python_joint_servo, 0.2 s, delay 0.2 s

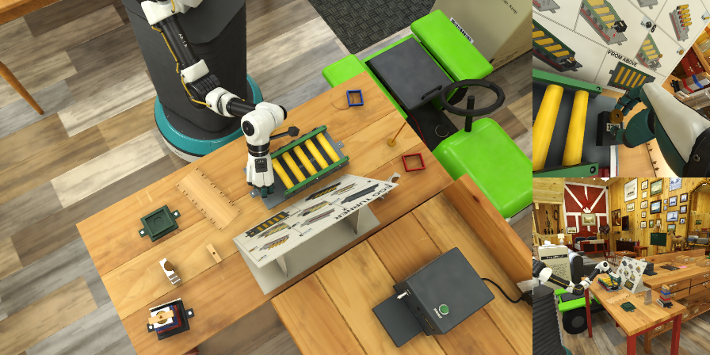R joints 47 18 81 -10 -95 38, 598 -439 55, 0 0 -100, 63 -77 0, 28, tips 15 26 124, 25 69 126, 6 68 125, -10 42 57, -22 42 51. Torso joints 272. Base. Camera 816 -847 1315, -17 32 -93, 84 54 3
arm.servo_j([0.817, 0.320, 1.405, -0.179, -1.652, 0.670])
arm.gripper.move(0.028)
arm.move_thumb(0.015, 0.026, 0.124)
arm.move_index(0.025, 0.069, 0.126)
arm.move_middle(0.006, 0.068, 0.125)
arm.move_ring(-0.010, 0.042, 0.057)
arm.move_little(-0.022, 0.042, 0.051)
torso.move(0.272)
base.move(0.000, 0.000, 0.000)

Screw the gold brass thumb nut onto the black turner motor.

arm.servo_j([0.868, 0.317, 1.307, -0.186, -1.602, 0.663])
arm.gripper.move(0.026)
arm.move_index(0.024, 0.067, 0.125)
arm.move_ring(-0.010, 0.041, 0.062)
arm.move_little(-0.021, 0.039, 0.055)
